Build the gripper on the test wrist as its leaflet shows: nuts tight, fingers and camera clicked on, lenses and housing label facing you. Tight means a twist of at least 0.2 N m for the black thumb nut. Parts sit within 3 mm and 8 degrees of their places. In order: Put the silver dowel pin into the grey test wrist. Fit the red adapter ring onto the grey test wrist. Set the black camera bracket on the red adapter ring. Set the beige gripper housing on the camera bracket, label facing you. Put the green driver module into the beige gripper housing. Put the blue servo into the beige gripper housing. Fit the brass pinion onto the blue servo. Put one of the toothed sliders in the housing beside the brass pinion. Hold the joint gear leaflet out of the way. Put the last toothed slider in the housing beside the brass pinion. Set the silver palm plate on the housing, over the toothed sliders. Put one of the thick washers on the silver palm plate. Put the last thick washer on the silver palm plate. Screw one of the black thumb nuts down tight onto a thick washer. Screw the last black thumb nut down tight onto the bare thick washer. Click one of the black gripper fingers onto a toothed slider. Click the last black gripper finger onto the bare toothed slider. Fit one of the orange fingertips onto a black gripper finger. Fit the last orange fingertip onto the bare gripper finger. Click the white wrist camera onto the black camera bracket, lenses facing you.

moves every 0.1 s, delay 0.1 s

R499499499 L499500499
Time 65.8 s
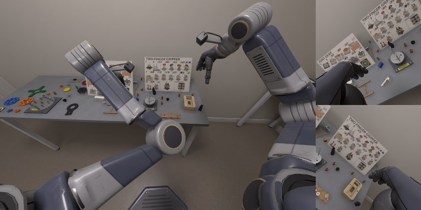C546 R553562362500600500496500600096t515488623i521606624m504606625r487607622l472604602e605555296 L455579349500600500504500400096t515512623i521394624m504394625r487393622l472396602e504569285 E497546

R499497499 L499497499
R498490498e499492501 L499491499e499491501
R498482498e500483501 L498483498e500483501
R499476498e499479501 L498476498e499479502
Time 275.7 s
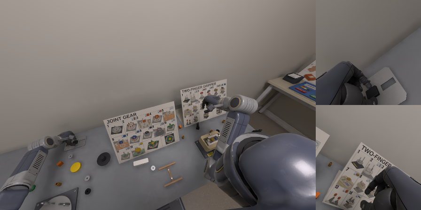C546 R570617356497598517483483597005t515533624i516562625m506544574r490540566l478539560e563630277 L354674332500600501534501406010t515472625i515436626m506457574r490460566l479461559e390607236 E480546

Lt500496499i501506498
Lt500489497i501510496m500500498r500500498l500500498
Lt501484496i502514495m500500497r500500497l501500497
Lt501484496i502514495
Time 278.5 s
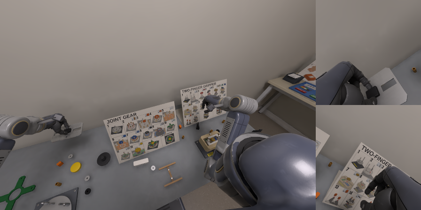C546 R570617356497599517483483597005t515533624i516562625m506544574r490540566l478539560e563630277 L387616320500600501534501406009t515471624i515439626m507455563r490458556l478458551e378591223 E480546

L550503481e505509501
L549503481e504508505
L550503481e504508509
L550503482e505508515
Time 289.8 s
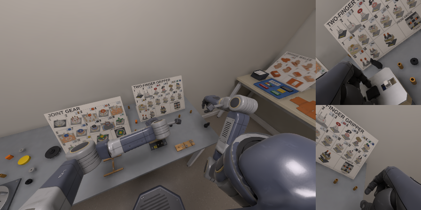C546 R570617356497599517483483597005t515533624i516562625m506544574r490540566l478539560e563630276 L497645337501600503535502406016t515475624i515434626m507455563r490457556l478459551e432602283 E480546

Lm500502503r500500503
Li500499500m500500502l500500501
Lm500498503r500501501
Lm500499501r500501501
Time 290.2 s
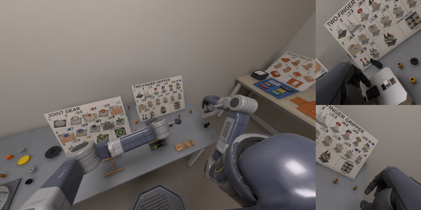C546 R570617356497599517483483597005t515533624i516562625m506544574r490540566l478539560e563630276 L497645337501600503535502406014t515474624i515432625m507458568r490458561l478459554e432602283 E480546

Lm500499501l501501501
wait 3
Ll500501501
L499500500
Li500499500
hold
Li500498500
L499498499
L500491499i500497500
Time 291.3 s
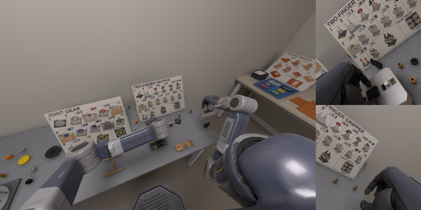C546 R570617356497599517483483597005t515533624i516562625m506544574r490540566l478539560e563630277 L497645337501600503535502406014t515474624i515433625m507457569r490459562l478461556e432602283 E480546

L502484498500502500500
L513482495500510500500i500499500m500500501r500501501e500490506
L525483492500519500500i500501500m499500502r500500502l501500502e502488508
L532487490500524500500t500501500m499501503r500500502e504490507
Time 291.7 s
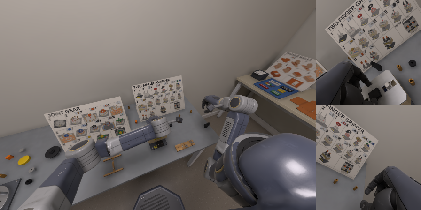C546 R570617356497599517483483597005t515533624i516562625m506544574r490540566l478539560e563630276 L499640337501600503529502404016t515474624i515430625m507456569r490459562l478461556e432600285 E480546

L533491490500524500500m500501503r500500502
L526494492500519500500i500501500m500500502r500500502l500500502
L516495494500513500500m500499502
L507497496r500501501
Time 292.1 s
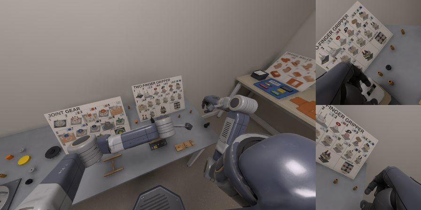C546 R570617356497599517483483597005t515533624i516562625m506544574r490540566l478539560e562630276 L512636333501600502496502400015t515475624i515431625m506458572r490459564l479461558e434596287 E480546

L502499498500502499500m500499502r500501501
hold
hold
hold
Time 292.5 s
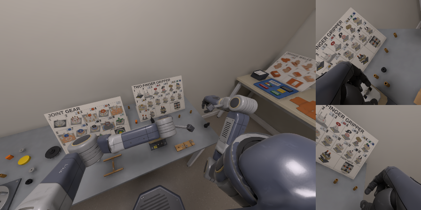C546 R570617356497599517483483597005t515533624i516562625m506544574r490540566l478539560e562630276 L515635333502600502490502401016t515475624i515431625m506457574r490460566l478461560e435596287 E480546

Lt500504501i500495501m500500504
Lt500515503i500485502m499498520
Lt500528502i503472501m498477542
Lt500531498i507470498m497449545
Lt500523496i506479497m498441529
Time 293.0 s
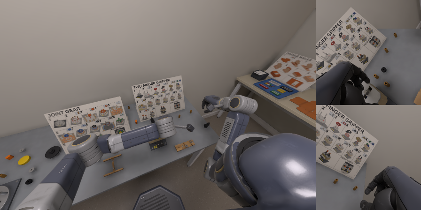C546 R570617356497599517483483597005t515533624i516562625m506544574r490540566l478539560e562630276 L515635333502600502490502401039t515489627i516416628m505454596r490460566l478461560e435596287 E480546

Li506490498m502462509
Lm503481500
hold
hold
